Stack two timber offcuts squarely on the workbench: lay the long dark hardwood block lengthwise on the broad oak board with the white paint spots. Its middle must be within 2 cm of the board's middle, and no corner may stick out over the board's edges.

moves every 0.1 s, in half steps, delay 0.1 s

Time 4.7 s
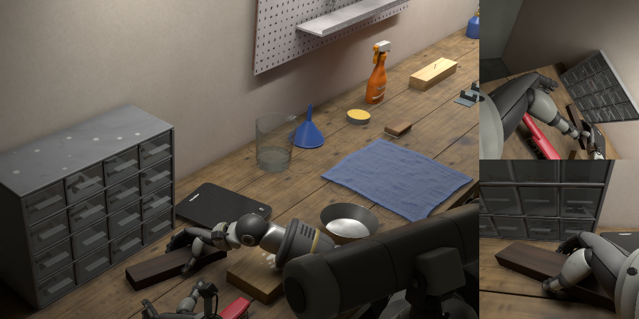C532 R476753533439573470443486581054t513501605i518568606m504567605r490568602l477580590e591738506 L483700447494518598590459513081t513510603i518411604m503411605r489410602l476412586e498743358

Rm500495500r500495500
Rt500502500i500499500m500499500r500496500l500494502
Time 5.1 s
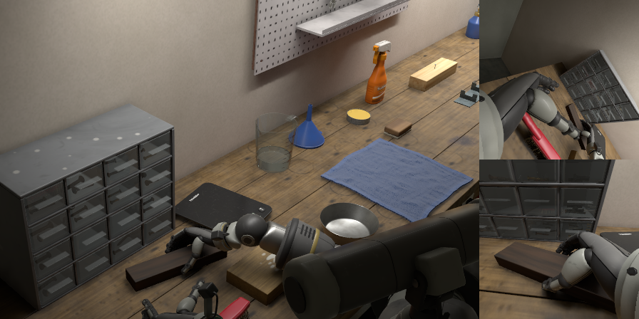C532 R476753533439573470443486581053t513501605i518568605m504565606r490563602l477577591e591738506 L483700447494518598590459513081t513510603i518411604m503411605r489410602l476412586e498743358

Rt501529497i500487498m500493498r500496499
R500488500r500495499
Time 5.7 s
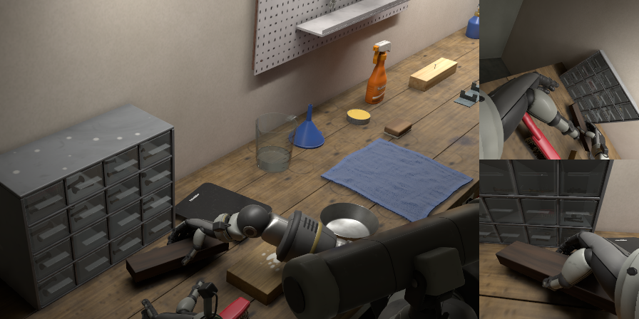C532 R478745533439574470443486581049t513504605i517566605m503564605r489563602l477573592e592736508 L483700447494518598590459513081t513510603i518411604m503411605r489410602l476412586e498743358

R577460506498488501500
R592482505500486500500
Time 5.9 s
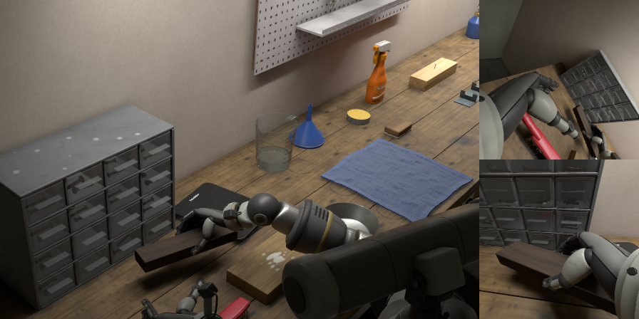C532 R487738534441573467439486578049t513504605i517566605m503564605r489563602l477573592e602729512 L483700447494518598590459513081t513510603i518411604m503411605r489410602l476412586e498743358

R595492506500484500500
R595496506500482500500t499528497
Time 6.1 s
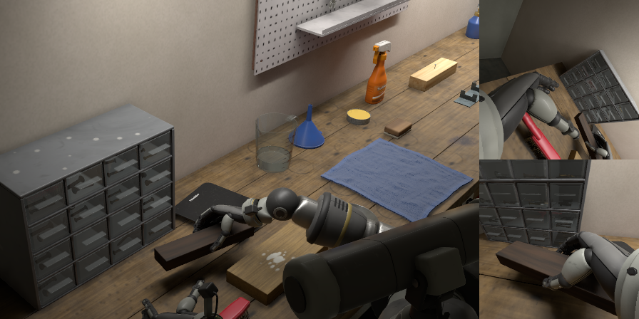C532 R495737534442573464436486575049t513504605i517566605m503564605r489563602l477573592e608727512 L483699447494518598590459513081t513510603i518411604m503411605r489410602l476412586e498743358

R595496506500480500500
R596498508500480500500
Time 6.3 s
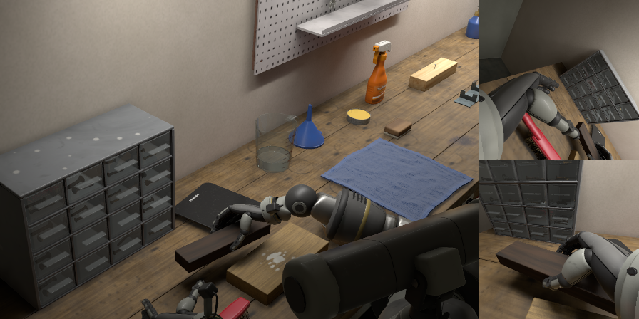C532 R508737535446573459429486569049t513503605i517565605m503564605r489563602l477573592e622721510 L483700447494518598590459513081t513510603i518411604m503411605r489410602l476412586e498743358

R598500507500482500500
R593502507500484500500
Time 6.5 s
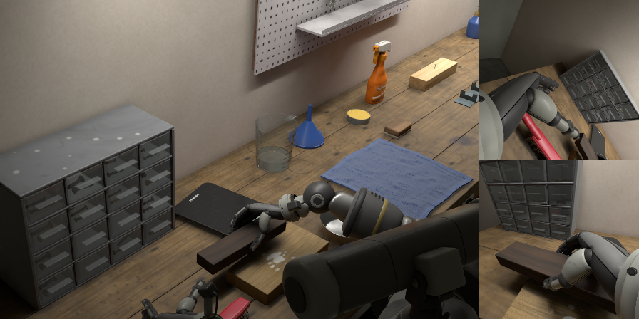C532 R516737536448573457426486565049t512503605i517565605m503564605r489563602l477573592e625722508 L483700447494518598590459513081t513510603i518411604m503411605r489410602l476412586e498743358

R588504505500488500500
R570508505500492500500
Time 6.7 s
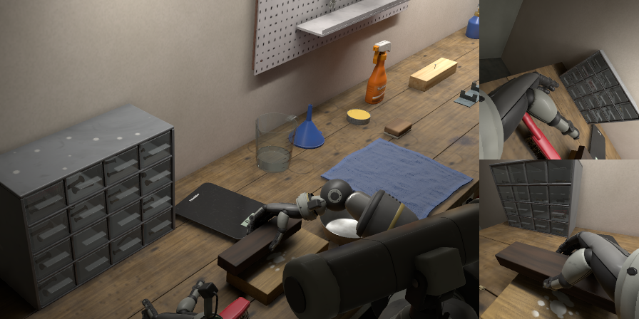C532 R529737536450573454422485560049t512503605i517565605m503564605r489563602l477573592e633726501 L483700447494518598590459513081t513510603i518411604m503411605r489410602l476412586e498743358

R549514504499494498500
R529512504
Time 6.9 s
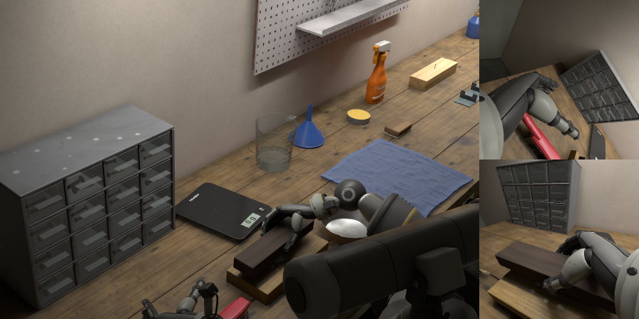C532 R533738537451573453421485559049t512503605i517565605m503564605r489563602l477573592e634727499 L483699447494518598590459513081t513510603i518411604m503411605r489410602l476412586e498743358

hold
hold
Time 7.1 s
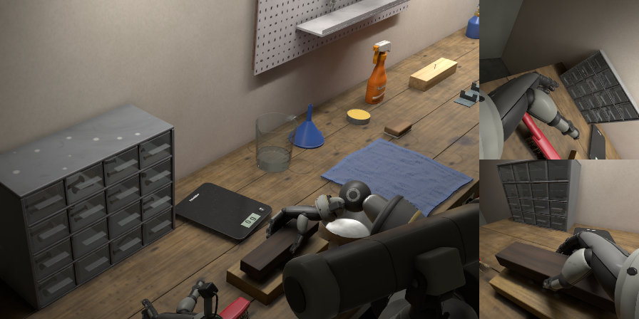C532 R536739537452574452420486558049t512503605i517565605m503564605r489563602l477573592e635728497 L483700447494518598590459513081t513510603i518411604m503411605r489410602l476412586e498743358

R500500500
R498508501
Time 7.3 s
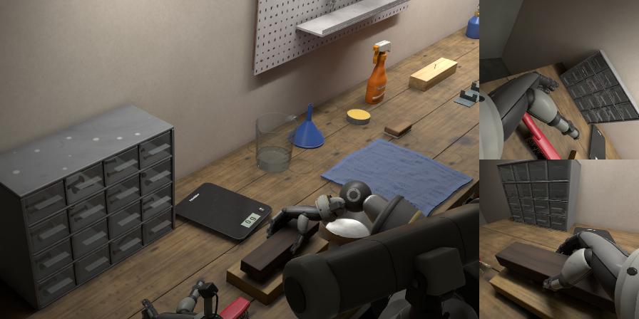C532 R536739537452574452420486558049t512503605i517565605m503564605r489563602l477573592e635728497 L483700447494518598590459513081t513510603i518411604m503411605r489410602l476412586e498743358

R497514504
R497516504500502500500
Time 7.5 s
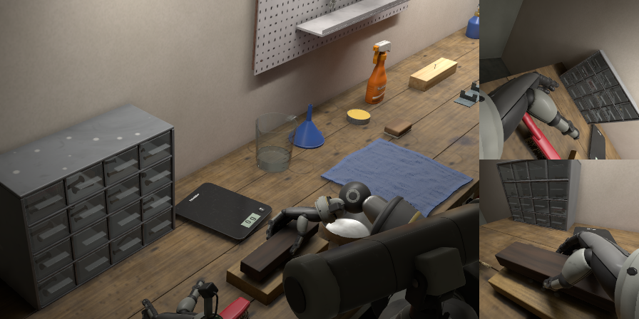C532 R536741537452574452420486558049t512503605i517565605m503564605r489563602l477573592e635728497 L483700447494518598590459513081t513510603i518411604m503411605r489410602l476412586e498743358

R498514501t501529496i501487498m501491498
R498510501
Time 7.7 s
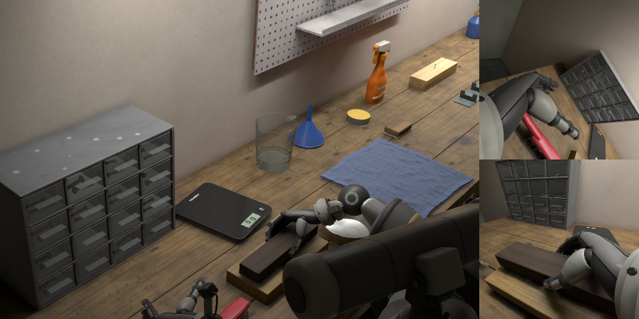C532 R535743537452574452420486559049t512503605i517565605m503564605r489563602l477573592e635729497 L483700447494518598590459513081t513510603i518411604m503411605r489410602l476412586e498743358

R500508500
R500504500
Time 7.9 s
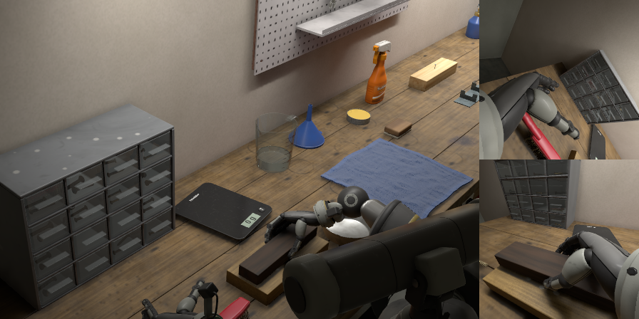C532 R535744537452574452420486559049t512503605i518565605m503564605r489563602l477573592e635729497 L483700447494518598590459513081t513510603i518411604m503411605r489410602l476412586e498743358

hold
hold
R500502500t500522498i500489498m500493498r500496499
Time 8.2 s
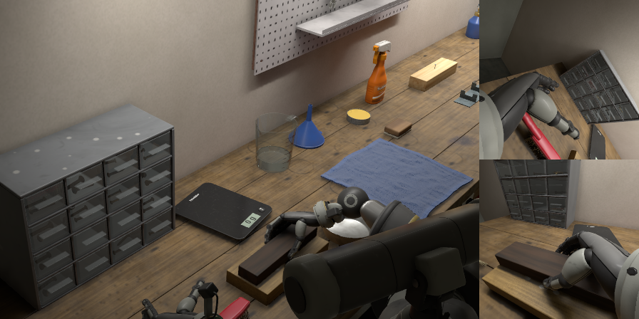C532 R535744537452574453420486559050t513502605i518566605m504564606r489563602l477573592e635729497 L483700447494518598590459513081t513510603i518411604m503411605r489410602l476412586e498743358

R500504500t500507500i500496500m500498500r500499500
Rt499500500i500501500m500501500r500501500
Rt499500500l500501500
Rt499500500i500501500m500501500r500501500l500499500
Rt499500500i500501500m500501500r500502500l501500500
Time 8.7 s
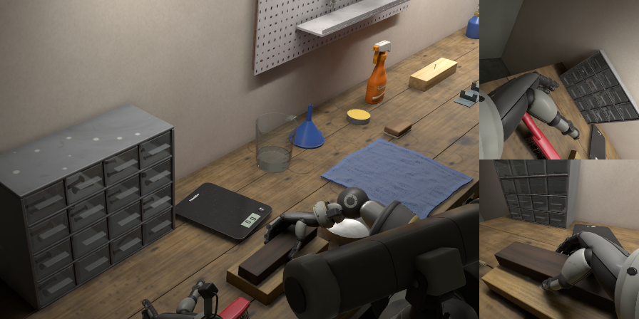C532 R535744537452574453420486559053t513501604i518567605m504565606r489564602l477573592e635729497 L483700447494518598590459513081t513510603i518411604m503411605r489410602l476412586e498743358

Rt499498500i500503500m500503500r500504500l500502499
R500498500t499494500i500508500m500508500r500509500l500507498
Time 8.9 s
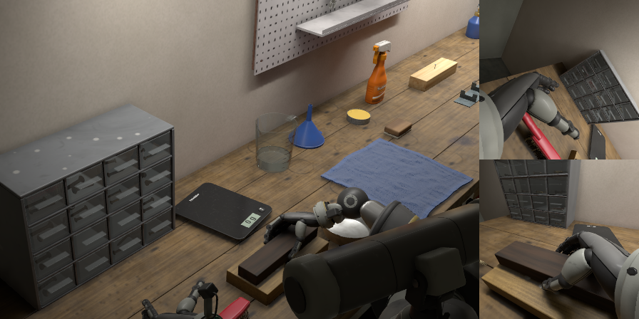C532 R535744537452574453420486559054t513500604i518568605m504566606r489565602l477573592e635729497 L483700447494518598590459513081t513510603i518411604m503411605r489410602l476412586e498743358

R500486500t500491499i500513500m500514500r500514500l500509497
R503468501t500491499i500514500m500516500r500517500l500510495
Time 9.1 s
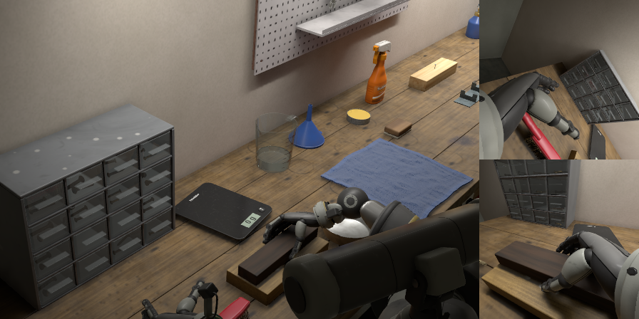C532 R535744537452574452420486559063t512496604i518573605m503571606r489570602l477578591e635729497 L483700447494518598590459513081t513510603i518411604m503411605r489410602l476412586e498743358

R509448504m500515500r500516500l500508496
R513432509i499506499m500511499r500509500l499506497
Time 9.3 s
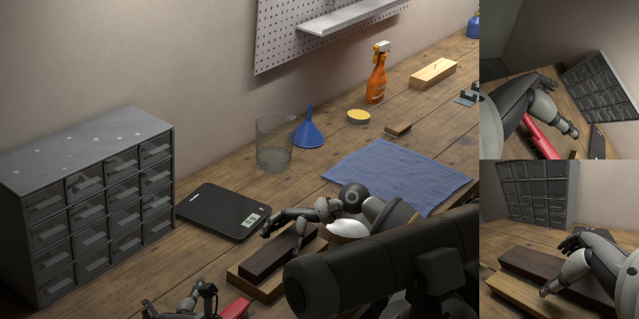C532 R536738538452574453421486559080t512490603i518584605m503584606r489584603l477584588e635727498 L483700447494518598590459513081t513510603i518411604m503411605r489410602l476412586e498743358

R524422517i500505499r500506499
R534424523
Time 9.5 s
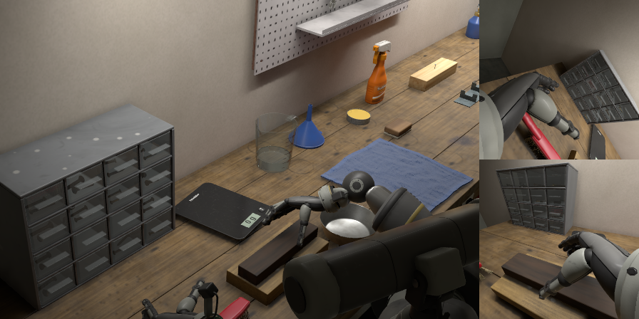C532 R538731539452574453420486559080t512489603i518585605m503589605r489588603l477587586e635726499 L483699447494518598590459513081t513510603i518411604m503411605r489410602l476412586e498743358

R537438524
R532456520i500501500
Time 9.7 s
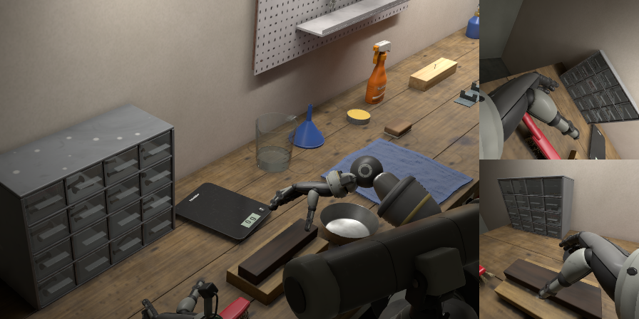C532 R542723542452574453421486559080t512489603i518589604m503590605r489590602l476588586e636724500 L483699447494518598590459513081t513510603i518411604m503411605r489410602l476412586e498743358

R519478511
R506494504
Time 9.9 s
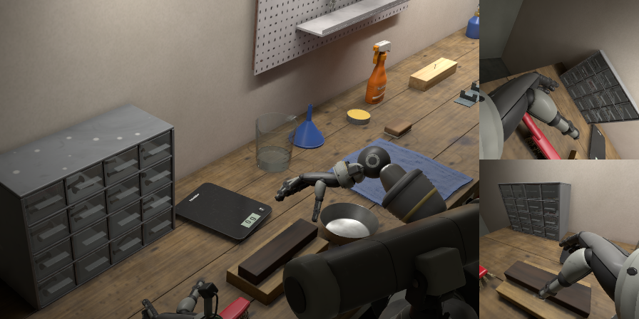C532 R545719544452574452421486559080t512489603i518590604m503590605r489590602l476588586e636722501 L483700447494518598590459513081t513510603i518411604m503411605r489410602l476412586e498743358

hold
hold
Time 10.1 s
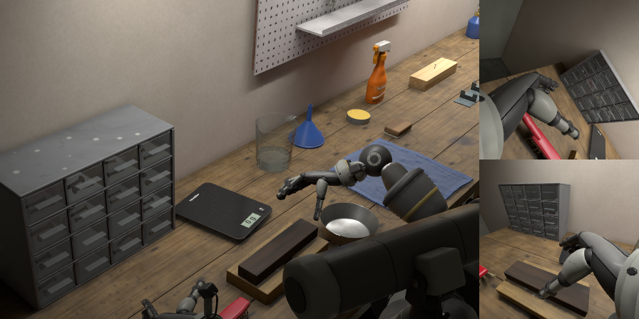C532 R545719544452574452421486559080t512489603i518589604m503590605r489590602l476588586e636722501 L483700447494518598590459513081t513510603i518411604m503411605r489410602l476412586e498743358

hold
hold
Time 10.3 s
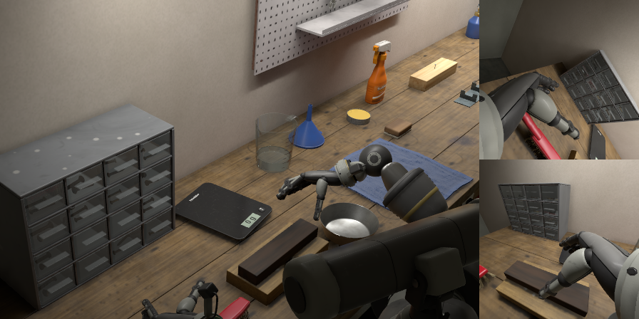C532 R545719544452574452420486559080t512489603i518589604m503590605r489590602l476588586e636722501 L483700447494518598590459513081t513510603i518411604m503411605r489410602l476412586e498743358

hold
hold
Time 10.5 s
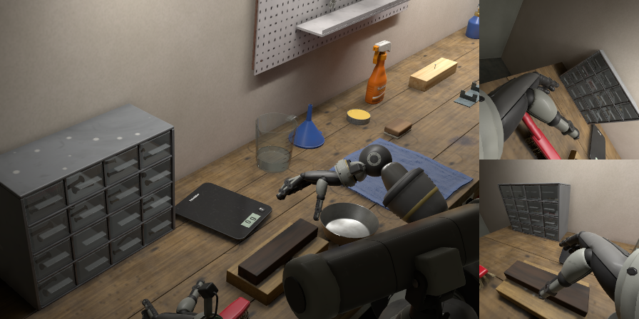C532 R545719544452574452420486559080t512489603i518589604m503590605r489590602l476588586e636722501 L483700447494518598590459513081t513510603i518411604m503411605r489410602l476412586e498743358

hold
hold
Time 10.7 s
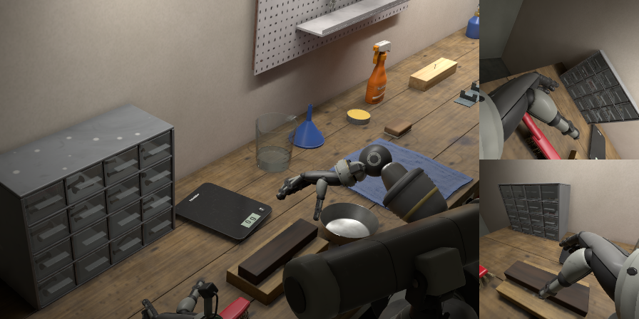C532 R545719544452574452420486559080t512489603i518589604m503590605r489590602l476588586e636722501 L483700447494518598590459513081t513510603i518411604m503411605r489410602l476412586e498743358

done
